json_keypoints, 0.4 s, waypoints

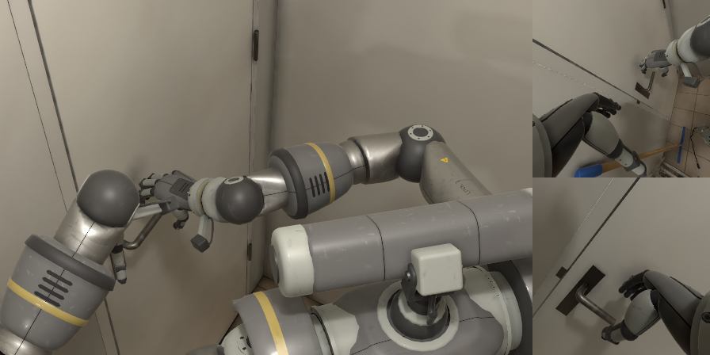R 470 256 1104, 24 23 -94, 70 63 33, 59, tips 13 3 104, 18 75 105, 3 75 105, -10 76 102, -24 77 91. L 292 356 1290, -26 3 -96, -94 -21 25, 81, tips 13 10 103, 18 -89 104, 3 -89 105, -11 -90 102, -24 -88 86. Camera -362 350 2329, 56 -19 -80, -28 -96 3
{"right": {"points": [440.3, 228.6, 1217.4, 442.1, 230.8, 1091.1, 497.3, 281.1, 1117.5], "thumb": [12.5, 3.4, 104.2], "index": [17.7, 74.9, 105.2], "middle": [3.4, 75.4, 105.3], "ring": [-10.4, 75.7, 102.2], "little": [-23.6, 77.2, 91.0]}, "left": {"points": [323.1, 351.9, 1405.7, 244.2, 344.8, 1302.5, 339.2, 366.4, 1277.4], "thumb": [12.6, 10.3, 103.3], "index": [17.8, -89.0, 104.3], "middle": [3.4, -89.5, 105.3], "ring": [-10.6, -90.1, 102.1], "little": [-23.6, -87.9, 85.7]}}

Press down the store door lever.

{"right": {"points": [435.1, 245.7, 1157.1, 437.5, 248.7, 1030.8, 491.8, 299.6, 1057.8], "thumb": [12.1, 3.1, 104.4], "middle": [3.4, 75.9, 105.3], "ring": [-10.5, 75.8, 102.2], "little": [-22.7, 77.1, 91.3]}, "left": {"points": [324.2, 351.1, 1405.3, 245.2, 344.0, 1302.2, 340.2, 365.6, 1277.0]}}
